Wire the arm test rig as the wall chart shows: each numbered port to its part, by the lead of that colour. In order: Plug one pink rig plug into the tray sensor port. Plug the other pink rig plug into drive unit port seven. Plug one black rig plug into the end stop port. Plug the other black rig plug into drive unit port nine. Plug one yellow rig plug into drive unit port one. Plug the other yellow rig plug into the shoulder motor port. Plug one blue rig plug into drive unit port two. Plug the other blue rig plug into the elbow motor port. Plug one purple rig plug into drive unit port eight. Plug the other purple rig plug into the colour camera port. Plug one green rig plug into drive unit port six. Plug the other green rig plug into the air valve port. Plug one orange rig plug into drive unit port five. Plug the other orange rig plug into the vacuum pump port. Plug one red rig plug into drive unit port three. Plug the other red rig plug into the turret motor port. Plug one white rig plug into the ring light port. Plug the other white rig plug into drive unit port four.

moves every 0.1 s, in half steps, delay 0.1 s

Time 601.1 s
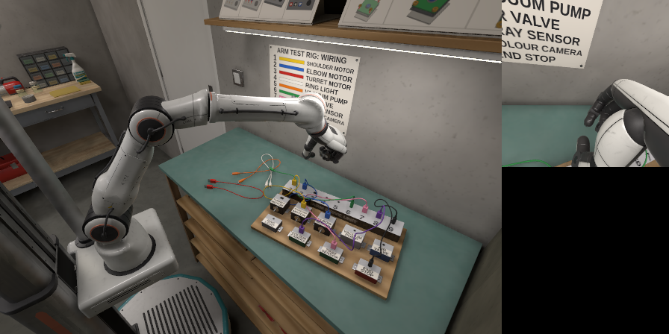C537 R550636446479594527594512531009t524545654i525588656m509562605r486557594l470556584e434561389

R412530582522464502500
R406528580525466501500
R407530577527470500500
R415544567524474499500
R430560552521480498500
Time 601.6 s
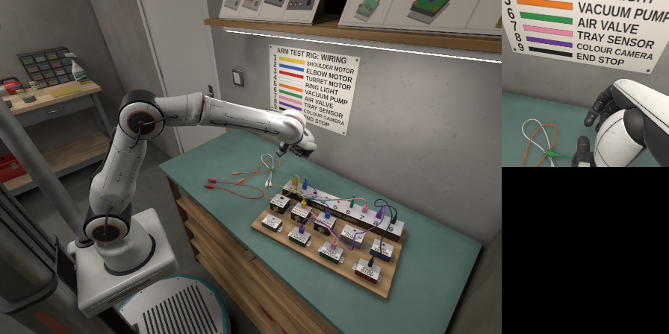C537 R525644469469588537579502561009t524545654i525588656m509562605r486557594l470556584e428558391

R457578529513488500500
R484586508
R496578500503500501500
R496564497
R498546496
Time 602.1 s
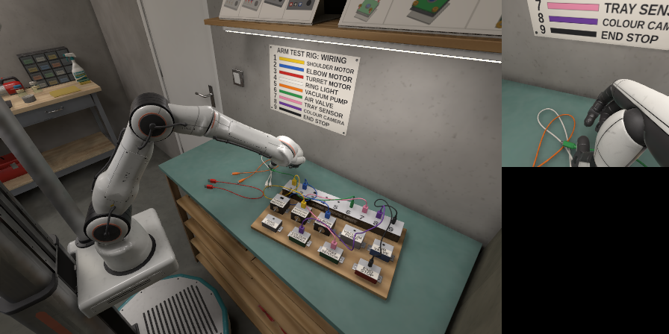C537 R517664475467585541574496567009t524545654i525588656m509562605r486557594l470556584e432561394

R496530497
R496514497
hold
hold
hold
hold
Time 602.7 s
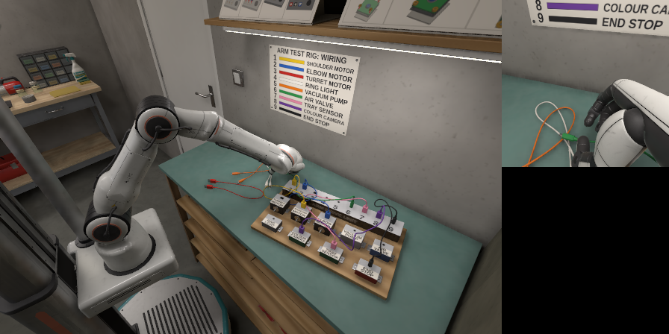C537 R517670475467585542574496567009t524545654i525588656m509562605r486557594l470556584e435563394

hold
R498498501
hold
R497498499
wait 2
R490508507t500502500i500498500
R482520514t500503499i500497499m500500499r500500499
R480526517t500502500i500498500m500500501
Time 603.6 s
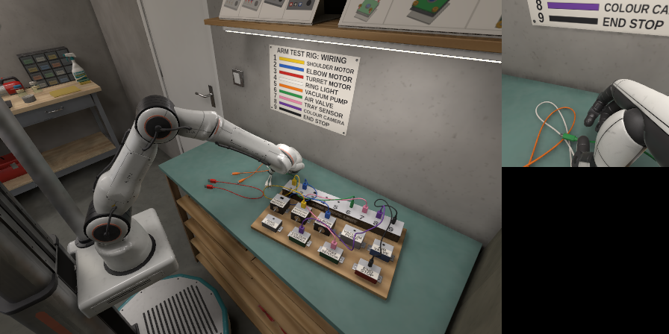C537 R516671476467585541574496567008t524545654i525588656m509562605r486557594l470556584e435563395

R482524514500498500500t500504498i500496498m500500499r500500498l500500499
R485520510t500500501i500500501m500500501r499500500l500500501
R488514508t500503499i500496499m500500499r500501499l500500499
R492508506t500498501i500501501m500500501r500500501l500500501
hold
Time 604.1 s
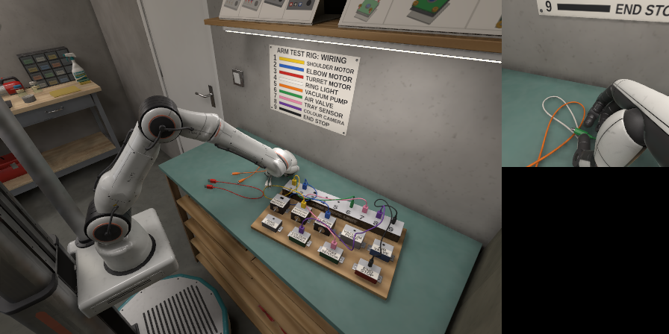C537 R512677480466585541574497568004t524548654i525586656m509562605r486557593l470556584e436564397

R497500499r500500501
hold
hold
hold
R499500498t500506500i500495500
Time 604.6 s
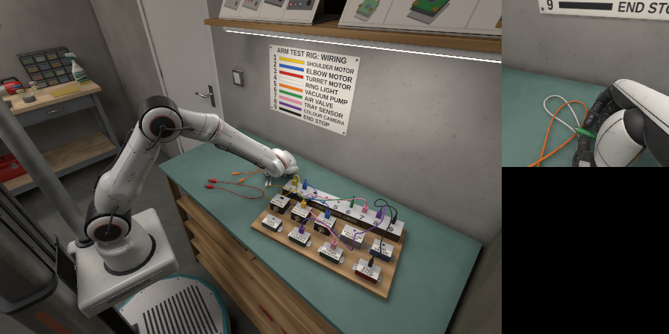C537 R512678480466585541574497568006t524547654i525586657m509562605r486557594l469556585e436564397

R499502498
Ri500495500
Rt500503500i501495500
Ri501495500
R500498500t500503500i500499500
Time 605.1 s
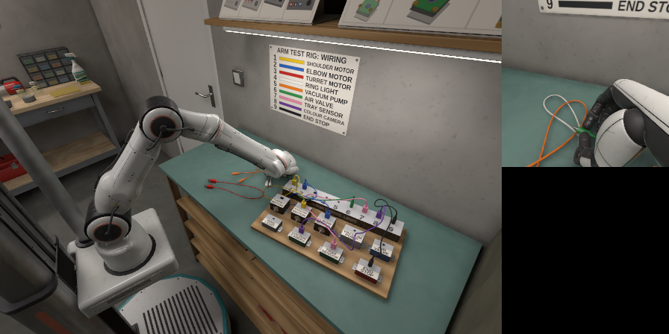C537 R512678480466585541574497568000t524553655i526580657m509562605r486557594l469556585e436565397

Rt501503498i501495497m500500499r500500498l501500499
R499498498t501504498m500500497r500500497l501500498
R500490496r500501497l501500497
R500484496i500495498m500500497r500501497
R502476495t501505498m500500497l500501498
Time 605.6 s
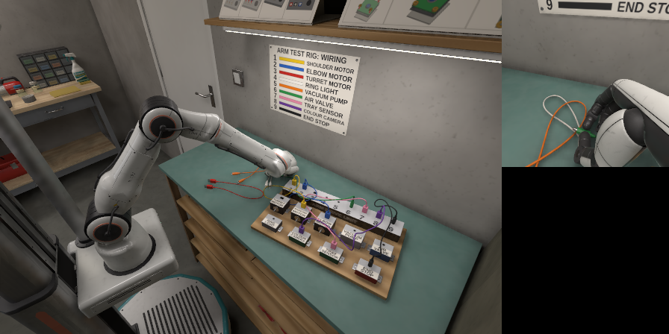C537 R512677480466585541574496568000t524553655i526579657m509562603r486557591l470556582e436565397

R503474494i501494497r500500498l500501498
R503470494t501506497m500500497r500500497l500501498
R503470496t501507497i502493497m500500496r499501496l500501497
R501480497i501492496m500500496r499501496l500501497
Rt501508496m500500496r500501496l500501497
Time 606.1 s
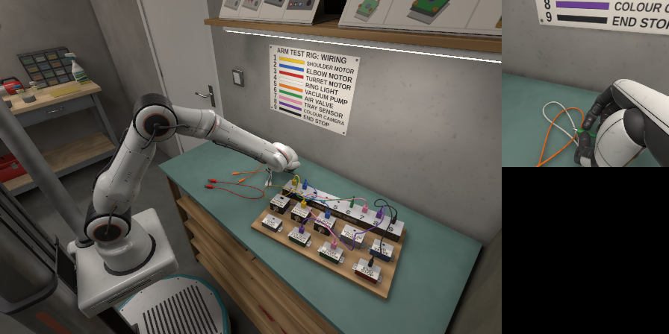C537 R513670479467585541574496567000t524553655i527579657m509562597r486558587l469557579e433562396

Rt501509496i501491495m500501496r500501496l501501497
hold
R499498498t501510495i502490495m500501497r500501497l500501497
R499496498m500501497
R502488495495506498500m500501497r499502498
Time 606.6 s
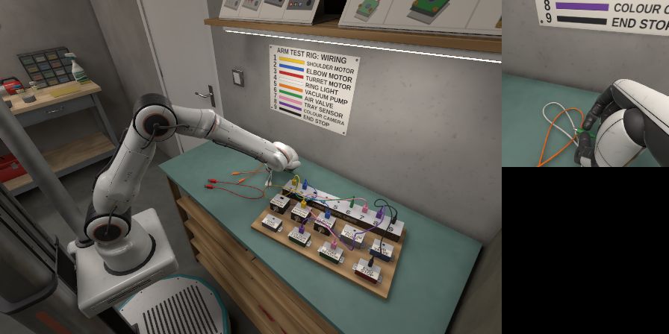C537 R513670479466585541574497568000t524553655i526578657m509563592r486559582l469559574e433562396

R504478491487514496500
R505464488480520492500t501511495i502489494r499501498l501500499
R508456485477524490500t502513494i503487493
R510454484479526490500t502514493r500500499
R511456483482526491500i502486492r500500501l500500501
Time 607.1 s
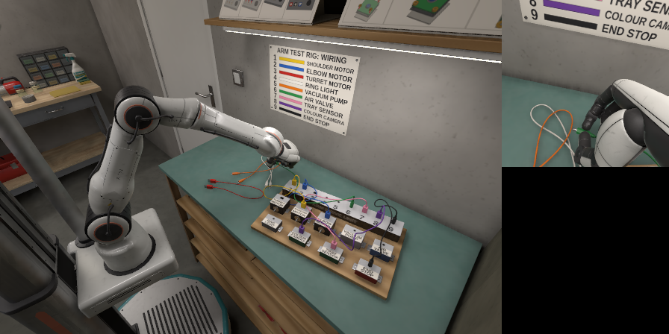C537 R516662475478592533584501554000t524553655i527578657m509564590r485561579l469559572e424556395

R511458483485526492500t502515492i501486492m500500501
R511456483486528494500m500499502r500500502l501499501
R511456483488530495500t503516491i503485491l501499501
R513456482491532496500t503517491i503484491
R513456482492532497500
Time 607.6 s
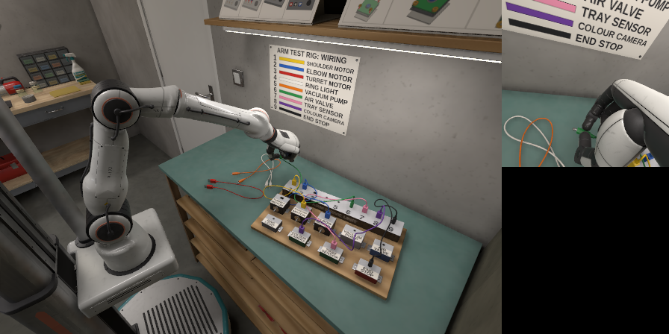C537 R520651471491596527596501529000t524553655i526578657m509563591r486560582l469558574e413551393

R513458482492532497500t503518490i503483490
R510460481493536495500
R509462482495538494500t503519490i502482489r500500499
R508464485495538494500
R505472488494540489500t505521489i498481488m500501499l501501499
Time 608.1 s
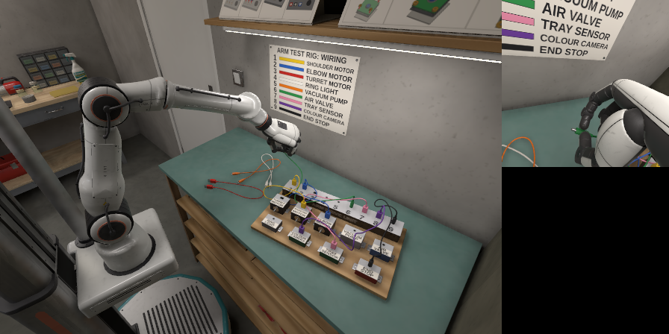C537 R524641466503597525600498496000t522554655i529578658m509563592r486560581l469558574e407549392

R503478492493542483500t508522487i504479486r500501499
R499486494493542479500
R495492496492540472500t507524485m500500499r500501499l500500499
R493498499492540468500
R491502500497542463500
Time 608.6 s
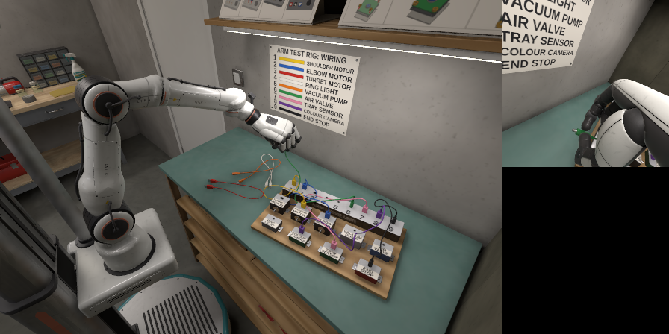C537 R526636464529594515589479460000t523552656i527578658m509564590r486561580l469559573e404549396

R492504502501546459500
R491504505506552463500
R493504504509556470500
R497504504508558480500
R498504505505562488500
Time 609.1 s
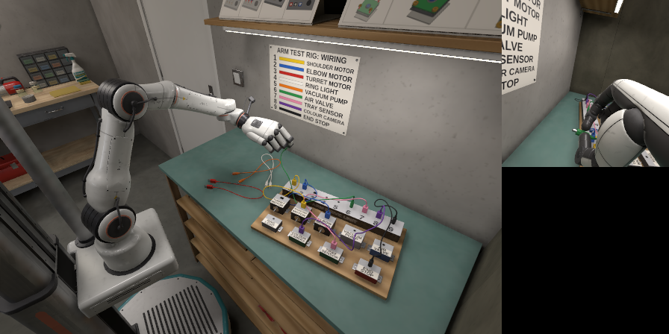C537 R526636464560580498552460425000t523552656i527578658m509564590r486561580l469559572e409555410

R500504504506560495500
R500504504508558498500
R501502502516556501500
R503502501525556501500
R501502497535550498500
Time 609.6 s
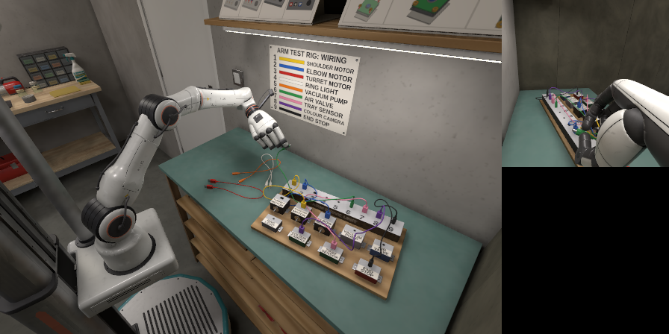C537 R526635465555579475502468405000t523552656i527578658m509564590r486561580l469559572e423574430

R499502494544544493500
R498498492549538490500
R498496492551536489500
R498496492552536491500
R498496492551534494500
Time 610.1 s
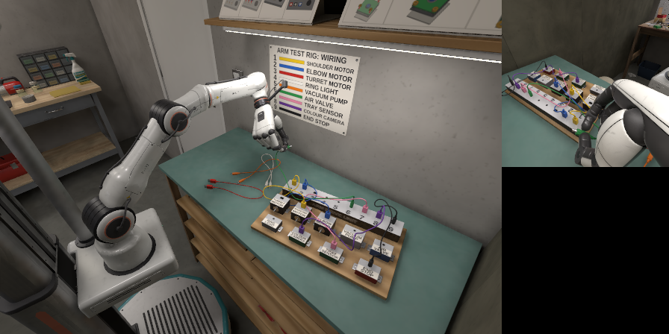C537 R526636465554583489463511408000t523552656i527578658m509564590r486561580l469559572e430579429

R498496492551536503500
R501496493550534514500t507525485m500500499r499500499
R504494491550532523500
R504494491550530531500
R506492490551526532500
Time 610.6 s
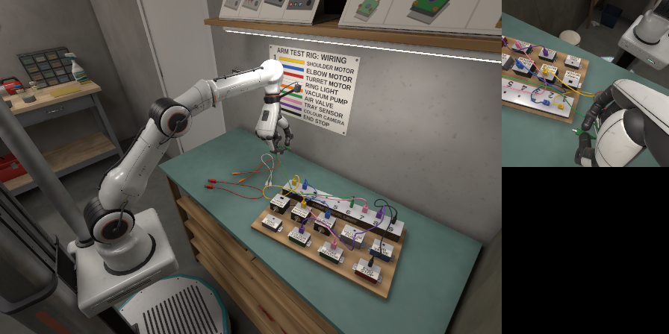C537 R526636464546588510433542438000t523552656i527578658m509564589r485561580l469559572e434574419

R509492486554524530500
R508484480554524526500
R512476476556526521500
R520466465555530514500
R529456451553534511500
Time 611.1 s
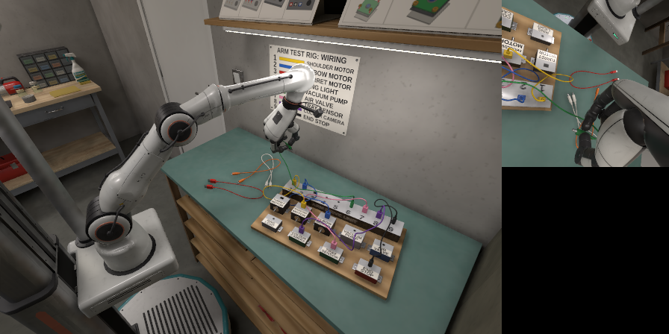C537 R528633462532585542412543480000t523552656i527578658m509564589r485561580l468559572e441573405

R542452433548540506500
R557454414541544506500
R565466403540542511500
R567480400542538516500
R566492402546536519500
